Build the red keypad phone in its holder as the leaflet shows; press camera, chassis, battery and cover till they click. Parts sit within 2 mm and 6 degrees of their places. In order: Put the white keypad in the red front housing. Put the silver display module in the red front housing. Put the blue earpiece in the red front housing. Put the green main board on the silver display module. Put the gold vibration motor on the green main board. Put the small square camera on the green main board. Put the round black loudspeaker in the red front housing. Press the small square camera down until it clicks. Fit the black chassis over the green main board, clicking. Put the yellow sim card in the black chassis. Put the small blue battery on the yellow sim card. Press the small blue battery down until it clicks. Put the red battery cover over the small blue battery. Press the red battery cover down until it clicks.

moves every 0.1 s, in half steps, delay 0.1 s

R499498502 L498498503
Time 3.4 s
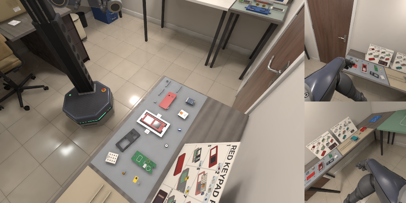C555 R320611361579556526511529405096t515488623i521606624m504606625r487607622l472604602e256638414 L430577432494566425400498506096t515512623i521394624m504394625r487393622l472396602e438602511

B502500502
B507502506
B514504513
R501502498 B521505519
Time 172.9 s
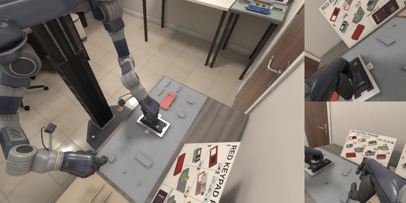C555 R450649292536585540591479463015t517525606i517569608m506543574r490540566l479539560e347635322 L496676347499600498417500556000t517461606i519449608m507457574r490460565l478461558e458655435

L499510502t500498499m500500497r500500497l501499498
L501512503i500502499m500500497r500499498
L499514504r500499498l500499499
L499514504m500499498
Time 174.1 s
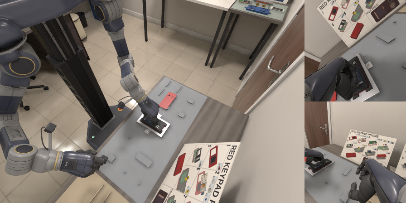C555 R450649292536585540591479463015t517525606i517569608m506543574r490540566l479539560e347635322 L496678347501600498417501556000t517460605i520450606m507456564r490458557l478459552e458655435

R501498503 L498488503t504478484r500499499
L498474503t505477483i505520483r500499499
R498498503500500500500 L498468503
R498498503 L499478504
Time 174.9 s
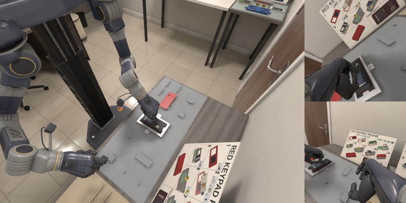C555 R450649292536585540591479463015t517525606i517569608m506543574r490540566l479539560e347635322 L496673347500600500417500556000t517459606i520450607m507455563r490457556l478458551e460655433

Lt502491493i502508493r500499498
Lt501495496i501504496m500499498r500499498l500499498
Lt501500498i501500499m500499498
L502490504t501501499i501499500m500501502r500500501l501501501
L503476507t500501500i500499501m500502504r500500503l501502503
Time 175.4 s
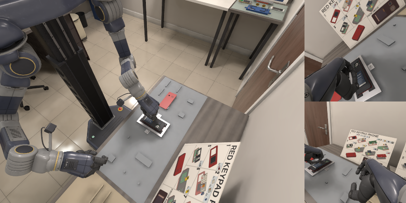C555 R450649292536585540591479463015t517525606i517569608m506543574r490540566l479539560e347635322 L496673347500600500417500556000t517460605i520449606m507453559r490456553l477456548e460655433

L510472517499500497500t499506503i499493503m500501505r500501503l501501503
L520474531499500494500t497519508i498481506m500501506r500502506l501502505
L530478545t498527508i496470506m500502508r500502506l500502506
L537486552499500497500t497522504i496474504m499501507r500502508l501502507
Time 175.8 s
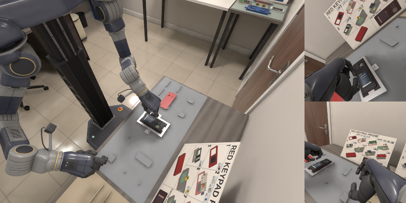C555 R450649292536585540591479463015t517525606i517569608m506543574r490540566l479539560e347635322 L498668350502600499417502556003t516467608i519442610m507455564r490457557l478458552e460655433

L539494556499500494500t499513500i497485501m499500506l500501505
L539500556499500494500t500505499m500500504r500502503l501501503
L539504556499500494500m500500503r500500502
L541510557t501500500i500501500r500500501
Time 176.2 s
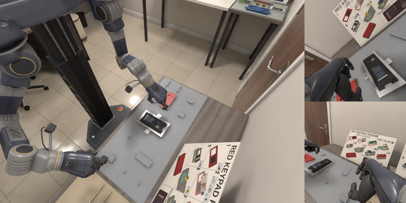C555 R450649292536585540591479463015t517525606i517569608m506543574r490540566l479539560e347635322 L507666362505600499417505556037t514489612i515416614m506456573r490460565l479461559e454656438

L538516555501500496500
L535518551499502494500t500499500
L530522545
L526524537499500497500
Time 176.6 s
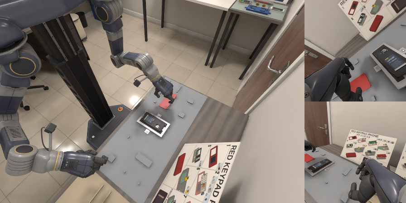C555 R450649292536585540591479463015t517525606i517569608m506543574r490540566l479539560e347635322 L516669373508600498418508556037t515489612i515417614m506456574r490460566l479461559e445656442

L520526528501500496500
L515528525
L510524517499500497500
L505520511
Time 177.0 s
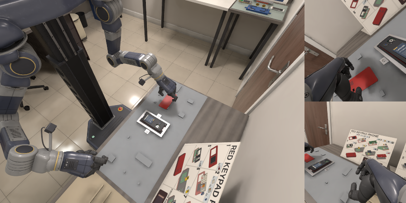C555 R450649292536585540591479463015t517525606i517569608m506543574r490540566l479539560e347635322 L521675380510599498418509557036t515489612i515417614m506456574r490460566l479461559e440655444

L501512506
hold
hold
hold
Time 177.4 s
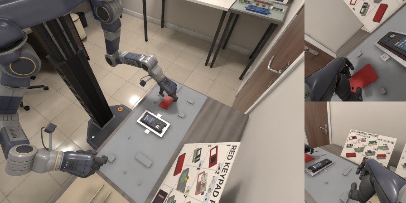C555 R450649292536585540591479463015t517525606i517569608m506543574r490540566l479539560e347635322 L522678381511599498418510557036t515489612i515417614m506456574r490460566l479461559e438655444

L498510503497500498500
L499520504495502497500
L499522504
L499518502
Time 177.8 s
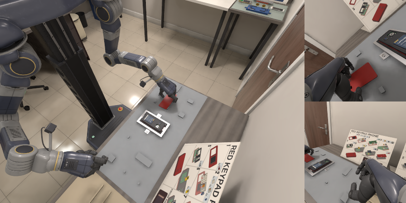C555 R450649292536585540591479463015t517525606i517569608m506543574r490540566l479539560e347635322 L522681381512599496419512557036t515489612i515417614m506456574r490460566l479461559e436654445

L499510502
hold
Lt501496495i500504494
Lt502495495i501505494
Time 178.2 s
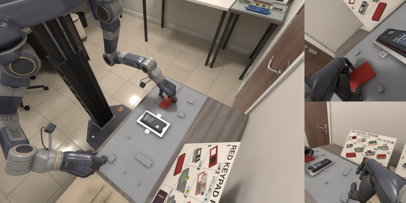C555 R450649292536585540591479463015t517525606i517569608m506543574r490540566l479539560e347635322 L521682381512599496419513557036t515488612i515417614m506456574r490460566l479461559e435654445

Lt501495496i501505495
Lt500500499i500501499
Lt500498500i500502500
Lt499496500i500504500m500500497r500500498l500499498
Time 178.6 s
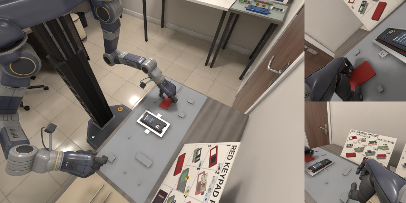C555 R450649292536585540591479463015t517525606i517569608m506543574r490540566l479539560e347635322 L522683381512599496419513557030t516484607i516422608m506456574r490460566l479461559e435654445

L499498502t500496500r500500497l500500497
L499486502t500495499i500505499m500500497
L500474500500502500500t501494498i501506498m500500497r500500497l500500498
L499470497500510500500m500500497r500500497l501499498
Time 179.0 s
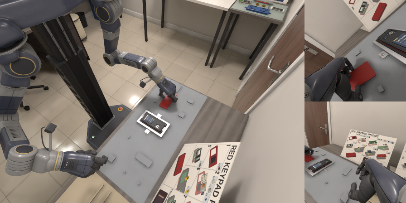C555 R450649292536585540591479463015t517525606i517569608m506543574r490540566l479539560e347635322 L522681381512599496419513557030t516484608i516422609m506456571r490460563l479461557e435654445

L498472496501518503500t500493498i501507498m500500497l501499498
L494474491501526503500m500500497r500500497l501499498
L490474486502532501500
L486478478503534502500m500500497r500499497l500500498
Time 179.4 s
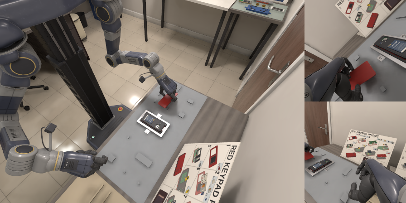C555 R450649292536585540591479463015t517525606i517569608m506543574r490540566l479539560e347635322 L521675379511599495429511569029t516484607i516421609m506456567r491460560l479460554e439655444

L484480474502534504500
L483484471501536503500m500500497l500500498
L483486469502536501500
L481488468502536501500m500499498r499499499l500499499
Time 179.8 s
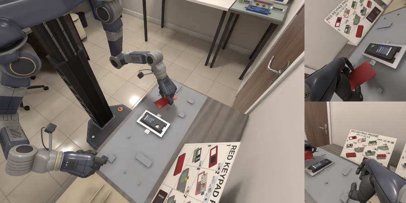C555 R450649292536585540591479463015t517525606i517569608m506543574r490540566l479539560e347635322 L517671373508600494450509586029t516484607i516421609m506456564r491459557l479460552e446656441

L479490466502536501500
L480492465503534502500
L480494465503534502500r500499499l500499499e546496490
L479494464502534501500
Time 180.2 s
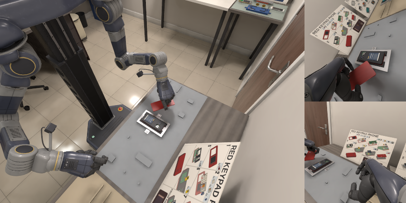C555 R450649292536585540591479463015t517525606i517569608m506543574r490540566l479539560e347635322 L513669365505600495475506597030t516484607i516421609m506455563r490458557l479459551e454656438

L480496465502534501500
L478498465502536501500
L479500466502536501500
L480504465503534499500
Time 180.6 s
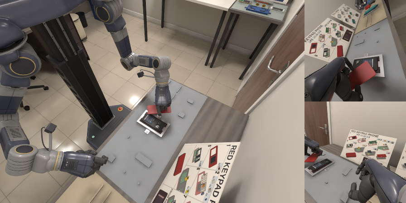C555 R450649292536585540591479463015t517525606i517569608m506543574r490540566l479539560e347635322 L508669356503600496502504600030t516484607i516421609m506455563r490458556l478458551e463654435

L480504465503534499500
L480506469502536501500
L483508471500536500500
L485510473501534498500
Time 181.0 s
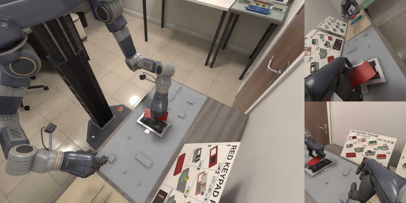C555 R450649292536585540591479463015t517525606i517569608m506543574r490540566l479539560e347635322 L504670349502600497529502596030t516484607i516421609m506455563r490458556l478458551e472652431

L486512478501530498500
L489514485501526498500
L492514490501524498500
L496514495500518500500
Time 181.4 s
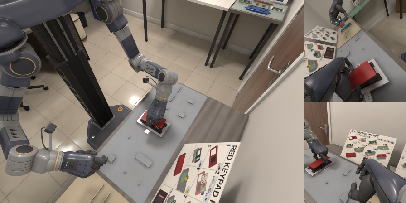C555 R450649292536585540591479463015t517525606i517569608m506543574r490540566l479539560e347635322 L501673344503600498550500587030t516484607i516421609m506455563r490458556l478458551e477649427

L497514498500510500500
hold
L499502502
hold
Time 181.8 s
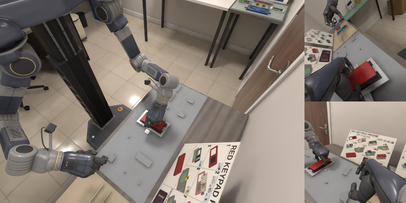C555 R450649292536585540591479463015t517525606i517569608m506543574r490540566l479539560e347635322 L500676343503600499556499583030t516484607i516421609m506455563r490458556l478458551e479648425

hold
L502500504504502508500
L503502502508502513500
L502502501504502508500
L499504502
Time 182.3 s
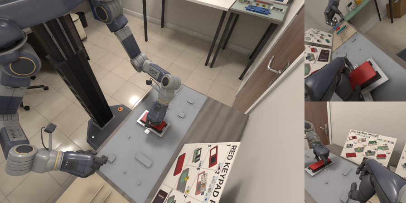C555 R450649292536585540591479463015t517525606i517569608m506543574r490540566l479539560e347635322 L501676343498600502557500582030t516484607i516421609m506455563r490458556l478458551e481647424

L498504503
L499504504
L501504503
hold
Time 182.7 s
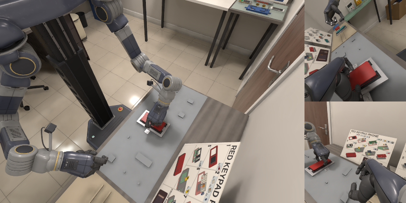C555 R450649292536585540591479463015t517525606i517569608m506543574r490540566l479539560e347635322 L501677343497600502557500582030t516483608i516421609m506455563r490458556l478458551e481647424

L499500502
hold
L499500502499500502500
L499502502494502505500
L500504500490504508500
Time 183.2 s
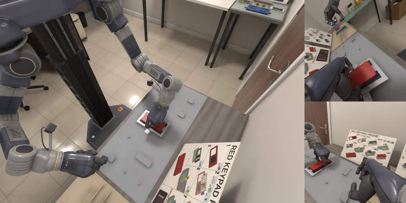C555 R450649292536585540591479463015t517525606i517569608m506543574r490540566l479539560e347635322 L501677343497600502557501582030t516484608i516421608m506455563r490458556l478458551e481647424

L499504502491504506500
L497506501496504502500
L497506501t498495500
L498504503502500501500
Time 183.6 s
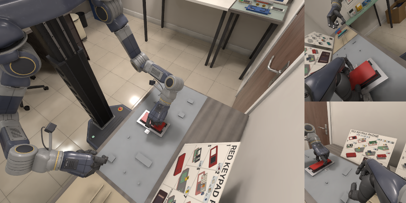C555 R450649293536585540591479463015t517525606i517569608m506543574r490540566l479539560e347635322 L501677343493600496559507580030t517483607i516421609m506455563r490458556l478458551e481647424

L498504503500498500500
L501504503
L502504501
L502504501499504502500
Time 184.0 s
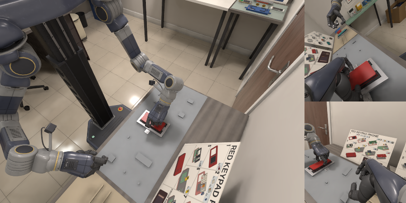C555 R450649292536585540591479463015t517525606i517569608m506543574r490540566l479539560e347635322 L501677343493600497558507581030t516484607i516421609m506455563r490458556l478458551e480647425

L500504500499502502500
hold
hold
L499504502500500500500
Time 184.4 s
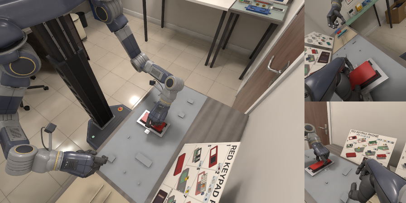C555 R450649292536585540591479463015t517525606i517569608m506543574r490540566l479539560e347635322 L501677343493600497559507581030t516484607i516421608m506455563r490458556l478458551e481647424

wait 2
Lt499487498i502514495m500500501r500500501l500501501
L501502503t500487498
Lt500496500i501505499l500500501
L501502503t500501500i500499501m500500499r500500499l500499499
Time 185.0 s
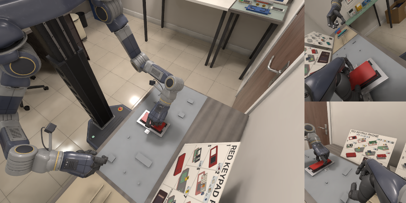C555 R450649292536585540591479463015t517525606i517569608m506543574r490540566l479539560e347635322 L501677343493600497559507581030t516484607i516421608m506455563r490458557l478459551e481647424

Lt500503502i499498504m500500499
Lt499504503i499497505
hold
L499498502i500499502
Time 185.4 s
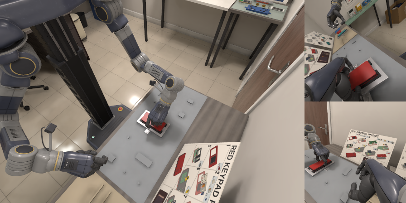C555 R450649292536585540591479463015t517525606i517569608m506543574r490540566l479539560e347635322 L501678343493600497559507581035t516487609i515418613m506455563r490458556l478458550e481647424

L499490502
L498480503t499501502i500501499m500501503r500501502l500500501
L498476503m500501506r500502506l501502505
L501476503t500500501i500500499r500500505l501503506
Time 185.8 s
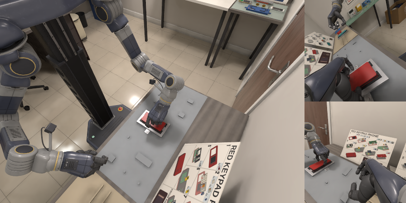C555 R450649292536585540591479463015t517525606i517569608m506543574r490540566l479539560e347635322 L501675343493600497559507581036t515488611i515419613m506456564r490458557l478458551e481647424

L501484503m500500506r500501504l501501503
Lm500500506r500500502l501502503
Lm500500505r500500502l501501503
Lt501496495i501504495r500500504l500501504
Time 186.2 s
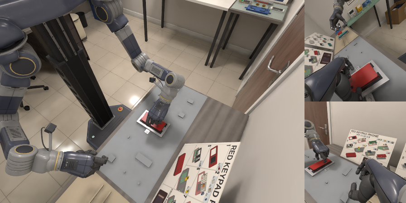C555 R450649292536585540591479463015t517525606i517569608m506543574r490540566l479539560e347635322 L501673343493600497559507580035t515488612i515418613m506457572r490459562l479461556e482647424

Lt501495495i501505495
Lm500500501
Lt501496499i501504499
Lt501495500i501505500
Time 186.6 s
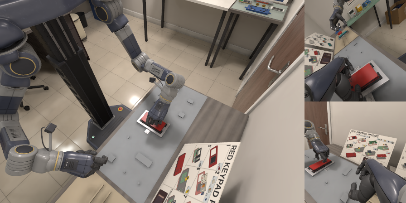C555 R450649292536585540591479463015t517525606i517569608m506543574r490540566l479539560e347635322 L501673343493600497559507580028t516483607i516423608m506456574r490459565l478461559e482647424

Lt500495500i500505500
Li500505500
Lt500498500i500505500
Li501505500
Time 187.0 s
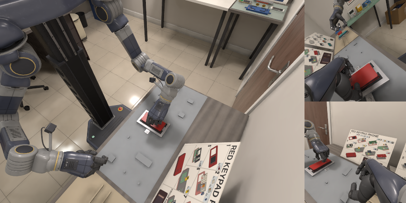C555 R450649292536585540591479463015t517525606i517569608m506543574r490540566l479539560e347635322 L501673343493600497559507580020t516478607i517429608m506456574r490459566l478461559e482647424

Lt501499500i501505500
Lt501496500i501505500
Li500505500
Lt500496500i500505500
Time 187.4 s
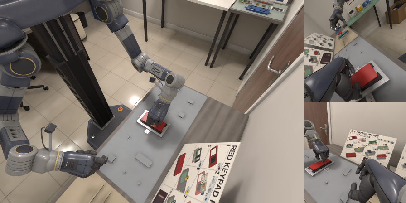C555 R450649292536585540591479463015t517525606i517569608m506543574r490540566l479539560e347635322 L501673343493600497559507580014t517476607i518435608m506456574r490459566l478461559e482647424

Lt500496500i500505500
Li501505500
Lt500496500i501505500
Lt500496500i501505500
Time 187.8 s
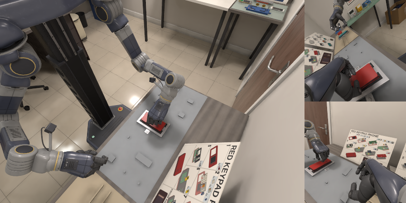C555 R450649292536585540591479463015t517525606i517569608m506543574r490540566l479539560e347635322 L501673343493600497559507580007t517471607i518441608m506457574r490459566l478461559e482647424

Lt500496500i500505500
Lt500496499i500505499
Lt500496499i500505499
Lt500496499
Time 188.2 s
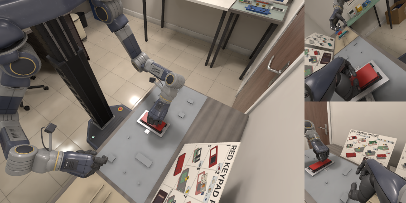C555 R450649292536585540591479463015t517525606i517569608m506543574r490540566l479539560e347635322 L501673343493600497559507580000t517466607i519446608m506457574r490459566l478461559e482647424

Lt500497500i500502500
Lt500496500
hold
Lt500496500
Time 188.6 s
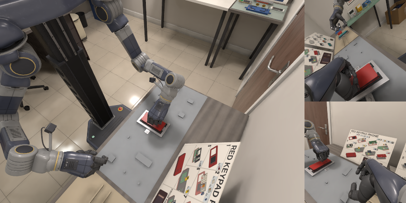C555 R450649292536585540591479463015t517525606i517569608m506543574r490540566l479539560e347635322 L501673343493600497559507580000t517462606i519448608m506457574r490459566l478461559e482647424

Lt500495500
Lt501498498i501503498
Lt501496497i501506497m500500497r500500497l501500497
Lt501499498i501504498
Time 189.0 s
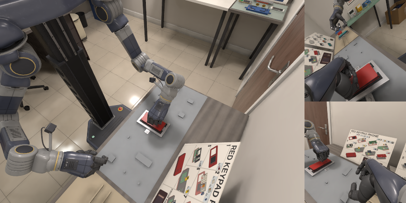C555 R450649292536585540591479463015t517525606i517569608m506543574r490540566l479539560e347635322 L501673343493600497559507580000t517460606i519448608m506457574r490459566l478461559e482647424

L499500502m500500497
L497504501501500496500m500500497r500500497l500499498
L497508501503500492500i500502499m500500497
L497508501504498491500t500498499r499499498
